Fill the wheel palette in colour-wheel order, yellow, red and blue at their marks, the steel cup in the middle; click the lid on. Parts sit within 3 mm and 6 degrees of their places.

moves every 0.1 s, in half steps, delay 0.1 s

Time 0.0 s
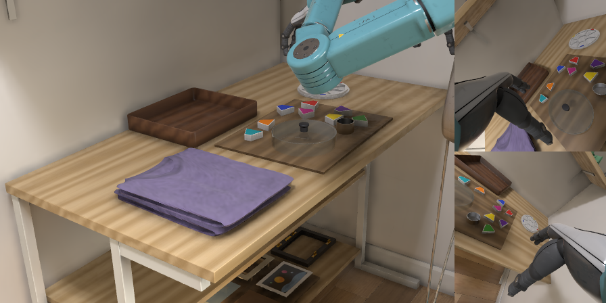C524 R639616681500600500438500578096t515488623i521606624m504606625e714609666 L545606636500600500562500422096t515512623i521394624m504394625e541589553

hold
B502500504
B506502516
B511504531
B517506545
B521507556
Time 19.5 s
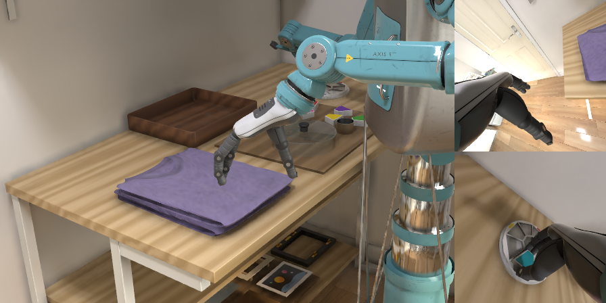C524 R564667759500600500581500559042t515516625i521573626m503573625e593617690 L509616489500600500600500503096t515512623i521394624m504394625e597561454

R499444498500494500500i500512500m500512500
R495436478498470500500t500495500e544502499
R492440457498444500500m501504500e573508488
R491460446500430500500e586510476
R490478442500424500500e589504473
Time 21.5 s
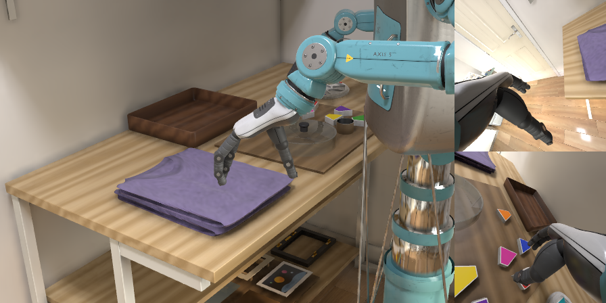C524 R555652706500600501400500505065t515507625i521586626m504587626e649594690 L509616489500600500600500503096t515512623i521394624m504394625e597561454

R495536480498470500500
R498526491500486500500
hold
hold
hold
hold
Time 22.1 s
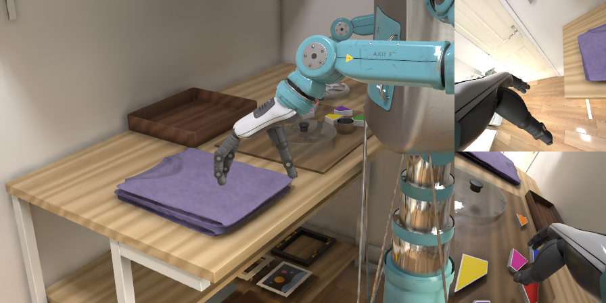C524 R554657702500600500401500485065t515507625i521586626m504587626e646592695 L509616489500600500600500503096t515512623i521394624m504394625e597561454

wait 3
R500518498t500502500i500498500m500497500
R499536498t500504500i500496500m500495500
R498542500m500495500
R500536500t500503500i500496500m500495500
R500526498t500503500i500495500m500495500
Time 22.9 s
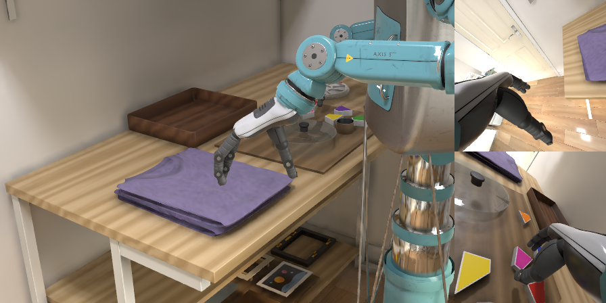C524 R554663702500600500401500485058t515510625i521583626m504582626e645595694 L509616489500600500600500503096t515512623i521394624m504394625e597561454

R500516498t500503500m500495500
Rt500504500i501495500m500495500
Rt500504500i501495500m500495500
Rt500504500i500494500m500494500
Rt500504500i500494500m500494500
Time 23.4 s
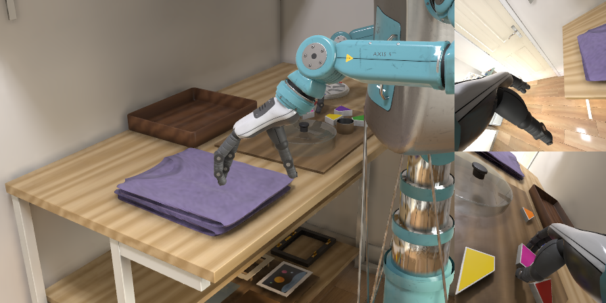C524 R554667701500600500401500485046t515514625i521576626m504575626e644596693 L509616489500600500600500503096t515512623i521394624m504394625e597561454

Rt500505500i500494500m500494500
Rt500505500i500494500m500494500
Rt500502499i500498499m500499499
Rt501508499i500496499m500498499
Rt501515497i499493498m500496498
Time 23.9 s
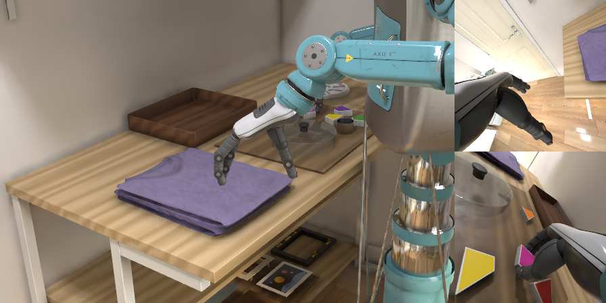C524 R554667701500600500401500485038t515516625i521569626m504569626e644596693 L509616489500600500600500503096t515512623i521394624m504394625e597561454

Rt501518497i499490498m500494498
hold
Rt501517497i500489497m500493498
hold
hold
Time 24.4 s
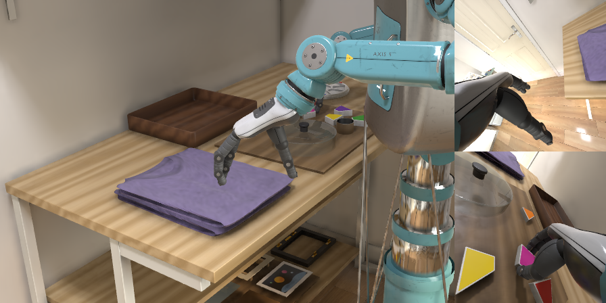C524 R554667701500600500401500485036t515519624i521569625m504569625e644596693 L509616489500600500600500503096t515512623i521394624m504394625e597561454

hold
hold
hold
R500472500
R501444502500506500500
R508430517500528500500
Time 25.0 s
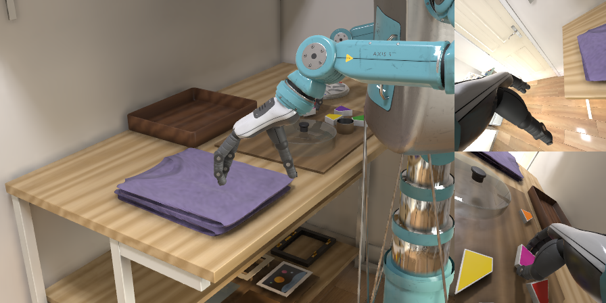C524 R554663701500600500401500485036t515518624i521569625m504569625e644595694 L509616489500600500600500503096t515512623i521394624m504394625e597561454

R519434532500552500500
R525452541500566500500
R525474548500574500500
R527488550500576500500
R527494548500576500500
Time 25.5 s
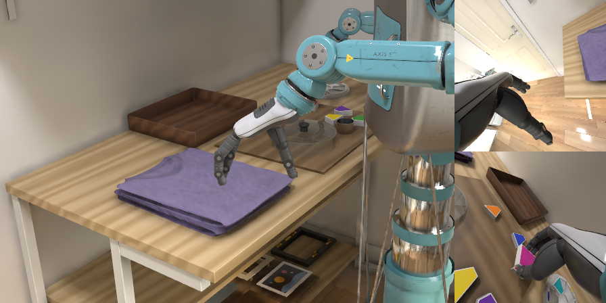C524 R560650711500600500408500538036t515518624i521569625m504569625e651599682 L509616489500600500600500503096t515512623i521394624m504394625e597561454

R527498548500578500500e475548452
R527500548500578500500e461550459
R527500550502576499500e446554460
R525502548500576498500e437552470
R525502548500576498500
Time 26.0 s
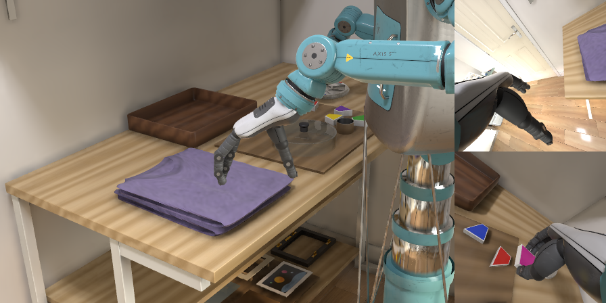C524 R567650725500600500456500590036t515518624i521569625m504569625e642613668 L509616489500600500600500503096t515512623i521394624m504394625e597561454

R527502548500576498500
R527500548500576498500
R525500548500576498500
R525500550500576498500
R525500550500576498500e423512536
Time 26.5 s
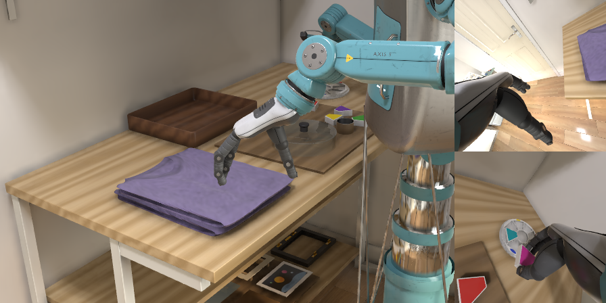C524 R575650738499600499526501597036t515518624i521569625m504569625e623623667 L509616489500600500600500503096t515512623i521394624m504394625e597561454

R525500550500576498500e425504543
R525500550500576498500e424496547
R525500550500576498500
R525502550500576498500e406482544
R527504550500576498500e384474541
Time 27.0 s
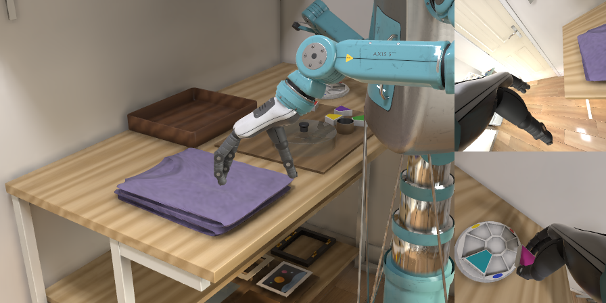C524 R582650751499600500583501555036t515518624i521569625m504569625e603624677 L509616489500600500600500503096t515512623i521394624m504394625e597561454

R525508550500576498500e381460546
R525518550500576498500e396442560
R524528545500570498500e425430570
R513540530500544500500t500517497e462448552
R505548514500518500500
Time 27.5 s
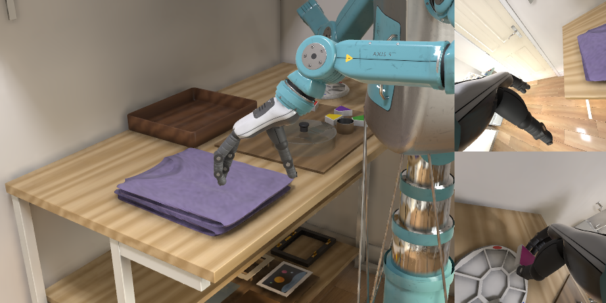C524 R589655763500600500600500491036t515518624i521569625m504569625e576611691 L509616489500600500600500503096t515512623i521394624m504394625e597561454

R501534504
R500516502
hold
hold
hold
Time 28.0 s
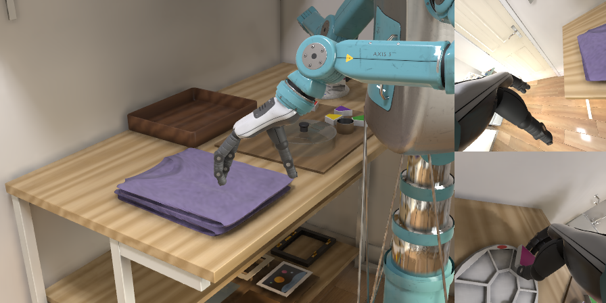C524 R589661764500600500599500487036t514518624i521569625m504569625e575608695 L509616489500600500600500503096t515512623i521394624m504394625e597561454

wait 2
R498502500501500496500
R498506500498502491500
R498510500497502487500
R500510500499500487500
R498512500500500492500
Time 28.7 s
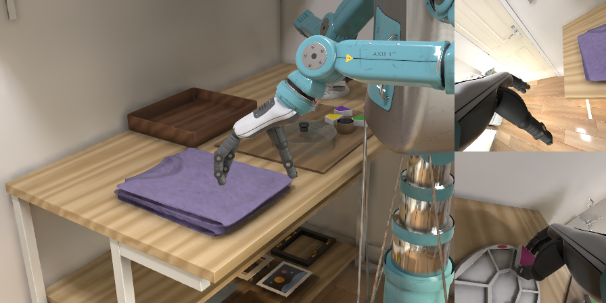C524 R589663764507600499599493486036t514518624i521569625m504569625e575607696 L509616489500600500600500503096t515512623i521394624m504394625e597561454

R498512500
R498508501
R496506501
R494506500500500502500
R498506501501500504500
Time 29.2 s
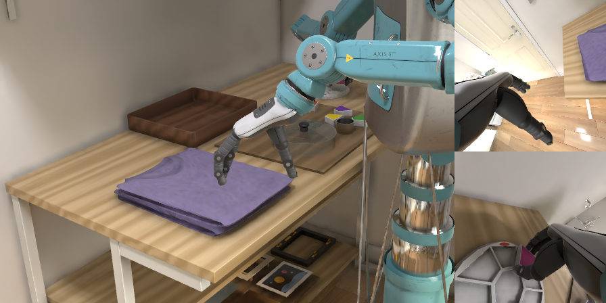C524 R588666764509600499599491486036t514518624i521569625m504569625e575605698 L509616489500600500600500503096t515512623i521394624m504394625e597561454

R500506500502500509500
R504508499501500513500
R504508499500500515500
hold
R500502500501498502500
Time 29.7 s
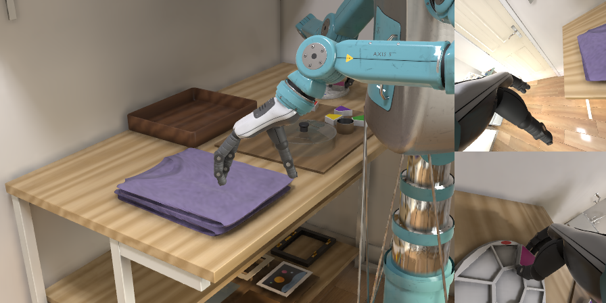C524 R588667764500600500599500486036t514518624i521569625m504569626e575607696 L509616489500600500600500503096t515512623i521394624m504394625e597561454

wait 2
R500500500t501510499i500494499m500496499
Rt500501500i500499500m500499500
R500498500t500499500i500501500m500501500
Rt500499500i500502500m500502500
R500496500t500498500i500502500m500502500
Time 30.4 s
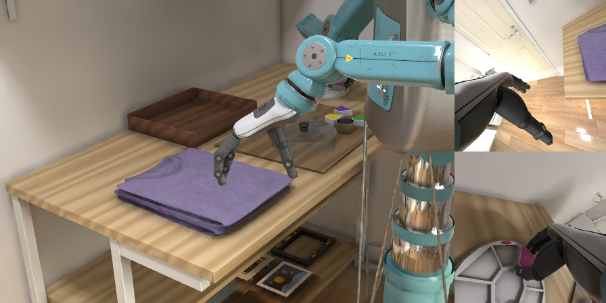C524 R588667764500600500599500487039t515516625i521570625m504570626e576608695 L509616489500600500600500503096t515512623i521394624m504394625e597561454

R500488500t500498500i500502500m500503500
R500466500t500494500i500508500m500510500
R499444498500494500500t500489500i500514500m500514500
R487438486500470500500t500492500
R476444471500442500500t501497500e489546427
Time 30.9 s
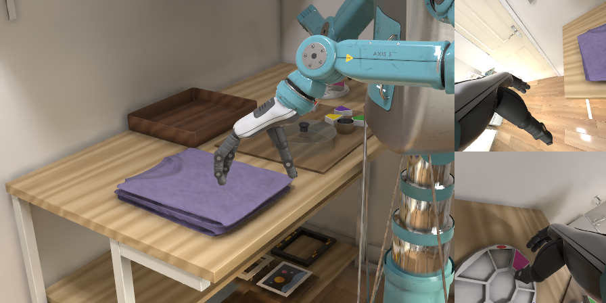C524 R588658763500600501600500491059t514508625i521582626m504582626e575609694 L509616489500600500600500503096t515512623i521394624m504394625e597561454

R470462464498426500500e493550412
R469478461499420498500
R468490463500420498500
R470494464500422500500e554542431
R470498464500422500500e565534440
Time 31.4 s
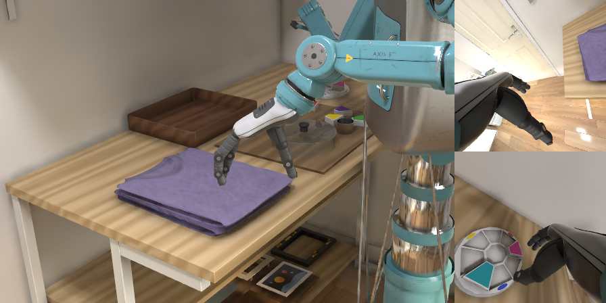C524 R580650754500600500582500557063t515507625i521586625m504586626e577621673 L509616489500600500600500503096t515512623i521394624m504394625e597561454

R470500464498420500500e564526444
R470500462498422500500e564520452
R470502464500422502500
R468502463500422502500
R470500464500422502500
